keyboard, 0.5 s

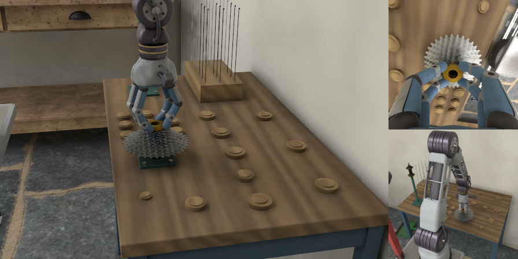R -81 425 947, 0 100 0, -89 0 -45, 20, tips 19 -19 146, 18 18 146, -18 16 146, -18 -17 146. Base. Camera 519, 1 42 91, 100 -1 0

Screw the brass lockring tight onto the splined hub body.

> z5 thumb 0 -9 3 index 0 14 5 middle 0 12 4 ring 0 -13 4
